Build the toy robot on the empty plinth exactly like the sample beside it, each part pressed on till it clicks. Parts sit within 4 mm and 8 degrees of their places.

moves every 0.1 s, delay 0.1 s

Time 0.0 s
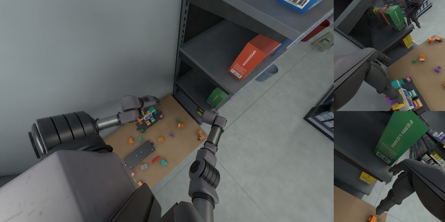C569 R580705318500600500579500562096t515488623i526605624m505606625r484606622l460602603e537624230 L475675321500600500421500438096t515512623i526395624m505394625r484394622l460398603e383628270 E552568

hold
R510496497501502498500 L506499499500500498500
R525490493502504496500 L514498497499501495500
R538487486502506494500 L521498495499502493500
R543487482502507493500 L523497495499502493500
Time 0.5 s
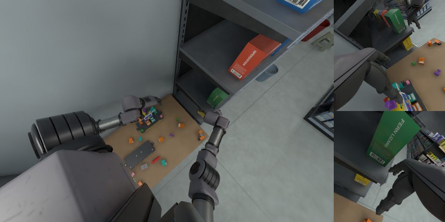C569 R589702315505600502581495558096t515488623i526605624m505606625r484606622l460602603e537626227 L480674320505600499421504439096t515512623i526395624m505394625r484394622l460398603e387632266 E552568

R543490476501508493500 L524495495499502492500
R541492471500508493500 L525494495499502491500
R538494467500508494500 L525493495499502491500
R535495464500508494500 L526492494500502491500
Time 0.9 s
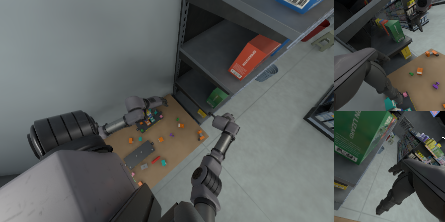C569 R606698303515599502587486548096t515488623i526605624m505606625r484606622l460602603e540631220 L491672318517598497420513442096t515512623i526395624m505394625r484394622l460398603e397640260 E552568

R533496462499508493500 L527491495500502491500
R530497459499508493500 L528490495500503491500
R527498458498508494500 L528489495500503491500
R524499455498508494500 L528488494501503491500
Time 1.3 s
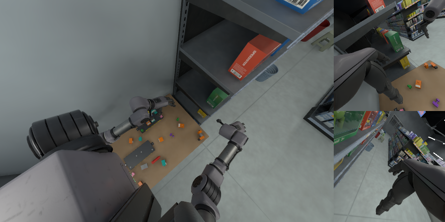C569 R619697287523597498590479538096t515488623i526605624m505606625r484606622l460602603e540637211 L503667315530595497420523445096t515512623i526395624m505394625r484394622l460398603e408645254 E552568

R522499454497507493500 L529487494501503490500
R518500453497507494500 L528485495501502490500
R513499464497505495500 L522487496500502492500
R506499483
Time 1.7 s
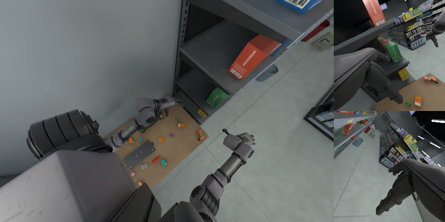C569 R627696268531595492591473531096t515488623i526605624m505606625r484606622l460602603e538643200 L515662313542591496422534448096t515512623i526395624m505394625r484394622l460398603e420649249 E552568

L501499501
hold
hold
R501499501
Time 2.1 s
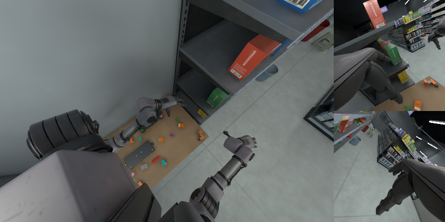C569 R628696267531595492591472531096t515488623i526605624m505606625r484606622l460602603e538643200 L515661313542591496422534448096t515512623i526395624m505394625r484394622l460398603e420649249 E552568

R503497500502501498500
R507493498504502494500
R510489495506502490500
R513483494509502486500
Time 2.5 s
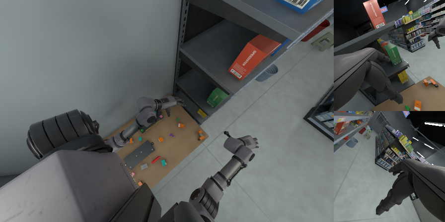C569 R630693267538592495589464527096t515488623i526605624m505606625r484606622l460602603e537644199 L515661313542591496422534448096t515512623i526395624m505394625r484394622l460398603e420649249 E552568

R515476493511501482500
R514470493514499480500
R510465494516496478500
R505459495517493477500
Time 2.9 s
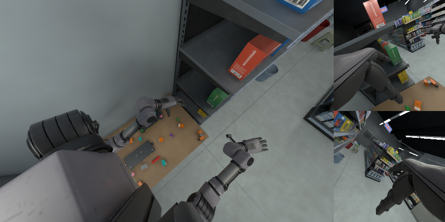C569 R637681265562577513575437519096t515488623i526605624m505606625r484606622l460602603e532647193 L515661313542591496422534448096t515512623i526395624m505394625r484394622l460398603e420649249 E552568

R497456496517489477500
R488454497517484478500
R478458499514479482500
R468462500511475486500
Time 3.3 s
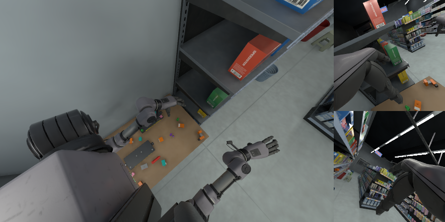C569 R633662265575550543549414515096t515488623i526605624m505606625r484606622l460602603e525650184 L515661313542591496422534448096t515512623i526395624m505394625r484394622l460398603e420649249 E552568

R460469499507472490500e477506474
R454478496503471495500
R449487493497471501500
R450495487492474506500
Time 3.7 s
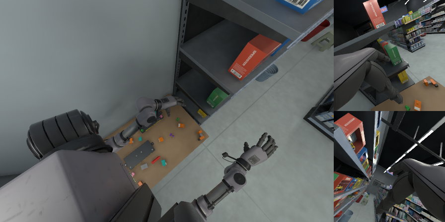C569 R614652265556543571534410527096t515488623i526605624m505606625r484606622l460602603e515652174 L515661313542591496422534448096t515512623i526395624m505394625r484394622l460398603e420649249 E552568

R453503482488479511500
R457509476486484515500
R462512470484489517500
R468513466483494517500
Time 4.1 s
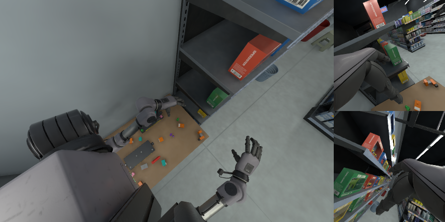C569 R597655257530562573539422549096t515488623i526605624m505606625r484606622l460602603e508652166 L515661313542591496422534448096t515512623i526395624m505394625r484394622l460398603e420649249 E552568

R473512464483499517500
R478510464484503516500
R484507466485506514500
R488504468487508512500
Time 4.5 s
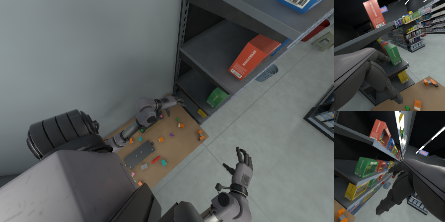C569 R585660240512584554557450565096t515488623i526605624m505606625r484606622l460602603e500650156 L515661313542591496422534448096t515512623i526395624m505394625r484394622l460398603e420649249 E552568

R490502472490508510500
R493502479493507508500
R496501486495505505500
R498500493
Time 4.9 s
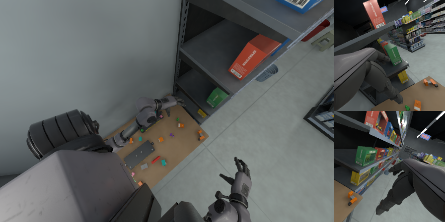C569 R581662230507590543568465564096t515488623i526605624m505606625r484606622l460602603e496649152 L515661313542591496422534448096t515512623i526395624m505394625r484394622l460398603e420649249 E552568

hold
R500500500
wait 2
E495500
E475499
E444497
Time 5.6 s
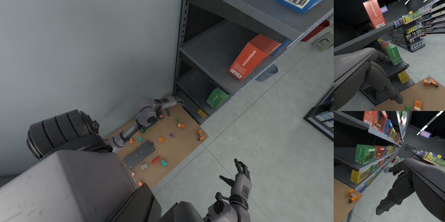C569 R581661230506590542568465564096t515488623i526605624m505606625r484606622l460602603e497649152 L514661313542591496422534447096t515512623i526395624m505394625r484394622l460398603e420649248 E551568

E409496
E381494
E366494
E367493
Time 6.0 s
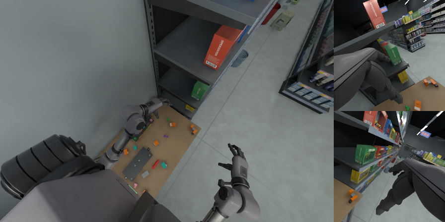C568 R579662254493590542546465582096t515488623i526605624m505606625r484606622l460602603e521649154 L490662314542591509441534427096t515512623i526395624m505394625r484394622l460398603e419649224 E534568

E384494
E415496
hold
hold
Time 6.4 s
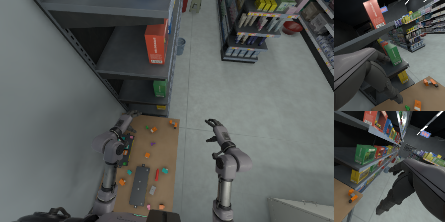C566 R557662291473590533497465594096t515488623i526605624m505606625r484606622l460602603e559650176 L450662296531591529487534407096t515512623i526395624m505394625r484394622l460398603e435650183 E503566

hold
hold
hold
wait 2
B500500499
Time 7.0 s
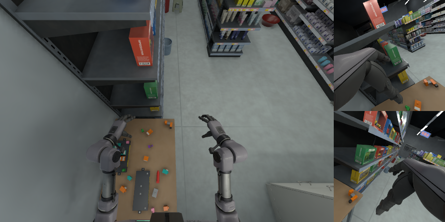C566 R554662293471590531493465593096t515488623i526605624m505606625r484606622l460602603e562650178 L447662294530591531492534406096t515512623i526395624m505394625r484394622l460398603e438650179 E500566

B501499494
B503497487
B504495478
B506493470
B507491463
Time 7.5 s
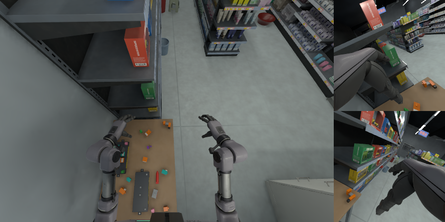C566 R554662293471590531493465593096t515488623i526605624m505606625r484606622l460602603e562650178 L447662294530591531492534406096t515512623i526395624m505394625r484394622l460398603e438650181 E500566

B508489456
B509487448
B511486442
B512485436
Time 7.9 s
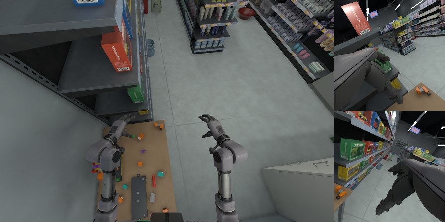C566 R554662293471590531493465593096t515488623i526605624m505606625r484606622l460602603e562650178 L447662294529591530492534406096t515512623i526395624m505394625r484394622l460398603e438650182 E500566

B513484431
B513482427
B514481421
B515480418
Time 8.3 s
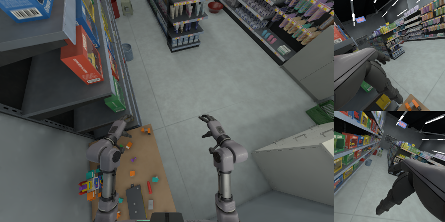C566 R554662293471590531493465593096t515488623i526605624m505606625r484606622l460602603e563650177 L447662294529591530492534406096t515512623i526395624m505394625r484394622l460398603e439650182 E500566

B515480416
B515479414
B515478412
B516478413
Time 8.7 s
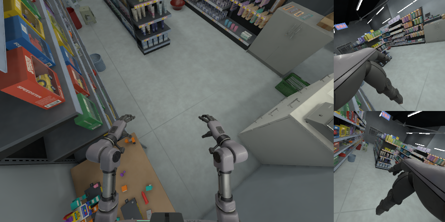C566 R554662293471590531493465593096t515488623i526605624m505606625r484606622l460602603e562650178 L447662294529591530492534406096t515512623i526395624m505394625r484394622l460398603e438650180 E500566

B516479413
B515479414
B514480416
B514480418
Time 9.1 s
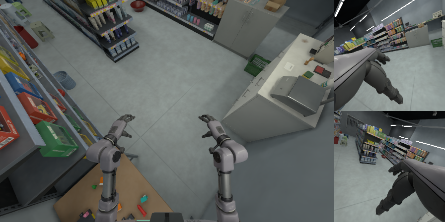C566 R554662293471590531493465593096t515488623i526605624m505606625r484606622l460602603e562650178 L447662294529591530492534406096t515512623i526395624m505394625r484394622l460398603e438650180 E500566

B514481423
B514482426
B513484431
B511485438
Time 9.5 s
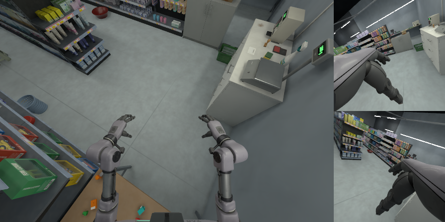C566 R554662293471590531493465593096t515488623i526605624m505606625r484606622l460602603e562650178 L447662294529591530492534406096t515512623i526395624m505394625r484394622l460398603e438650182 E500566

B510486443
B509488451
B508490457
B507492464
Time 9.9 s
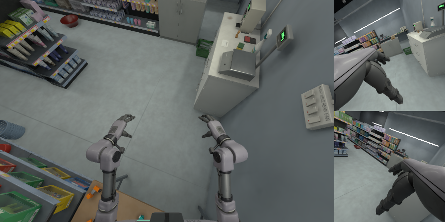C566 R554662293471590531493465593096t515488623i526605624m505606625r484606622l460602603e562650178 L447662294529591530492534406096t515512623i526395624m505394625r484394622l460398603e438650181 E500566

B505494471
B504496480
B502497489
B501499495
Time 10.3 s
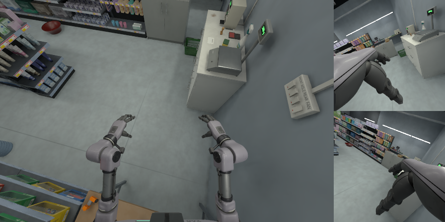C566 R554662293471590531493465593096t515488623i526605624m505606625r484606622l460602603e562650178 L447662294529591530492534406096t515512623i526395624m505394625r484394622l460398603e438650180 E500566

B500500497
B500502494
B500503490
B499504485
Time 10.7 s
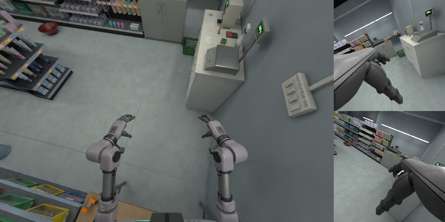C566 R554662293471590531493465593096t515488623i526605624m505606625r484606622l460602603e562650178 L447662294530591530492534406096t515512623i526395624m505394625r484394622l460398603e438650180 E500566

B499504480
B499505476
B499507472
B499508468
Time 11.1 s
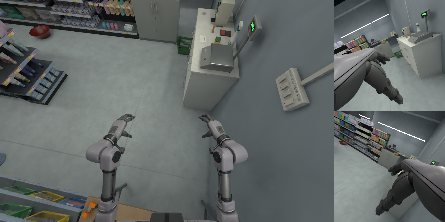C566 R554662293471590531493465593096t515488623i526605624m505606625r484606622l460602603e562650178 L447662294530591530492534406096t515512623i526395624m505394625r484394622l460398603e438650179 E500566

B498509465
B498509461
B498510457
B498511452
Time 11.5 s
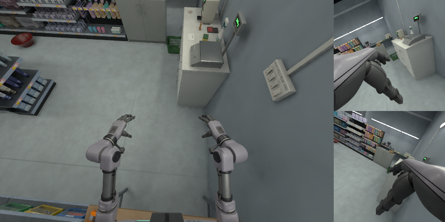C566 R554662293471590531493465593096t515488623i526605624m505606625r484606622l460602603e561650177 L447662294529591530492534406096t515512623i526395624m505394625r484394622l460398603e437650180 E500566

B498513450
B498513447
B498514442
B498515440
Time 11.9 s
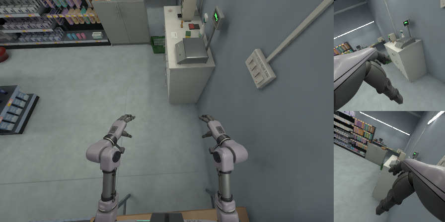C566 R554662293471590531493465593096t515488623i526605624m505606625r484606622l460602603e561650177 L447662294529591530492534406096t515512623i526395624m505394625r484394622l460398603e437650181 E500566

B498516436
B498516433
B497517429
B497518427
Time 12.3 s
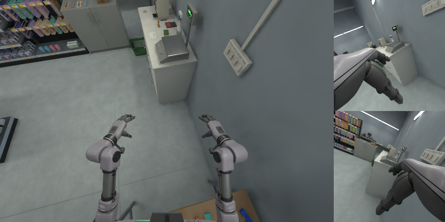C566 R554662293471590531493465593096t515488623i526605624m505606625r484606622l460602603e561650176 L447662294529591530492534406096t515512623i526395624m505394625r484394622l460398603e437650181 E500566

B497518425
B498519424
B498519421
B498520417
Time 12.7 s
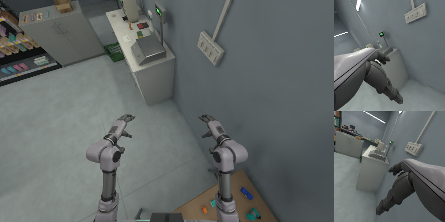C566 R554662293471590531493465593096t515488623i526605624m505606625r484606622l460602603e562650178 L447662294529591530492534406096t515512623i526395624m505394625r484394622l460398603e438650180 E500566

B497521416
B497521416
B497521413
B497521411
